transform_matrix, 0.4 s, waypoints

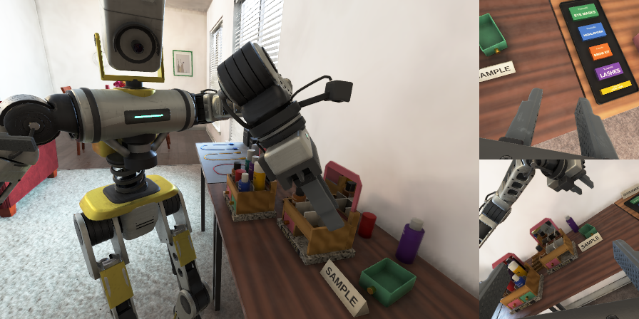R 309 -277 351, 46 88 -10, 79 -46 -39, 110. L 588 23 311, 52 30 -80, 50 -86 0, 36. Base. Camera 685 -264 473, -65 69 -33, 71 70 5
right matrix: 0.392 0.794 0.465 0.309 -0.101 -0.465 0.880 -0.277 0.914 -0.392 -0.102 0.351; gripper: 0.110
left matrix: 0.689 0.502 0.522 0.588 0.403 -0.865 0.299 0.023 0.602 0.004 -0.799 0.311; gripper: 0.036
base: 0.000 0.000 0.000

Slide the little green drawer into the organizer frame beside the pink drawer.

right matrix: 0.392 0.793 0.466 0.309 -0.102 -0.466 0.879 -0.277 0.914 -0.392 -0.102 0.351
left matrix: 0.691 0.503 0.519 0.588 0.405 -0.864 0.299 0.023 0.599 0.003 -0.801 0.311
base: 0.046 0.005 0.223
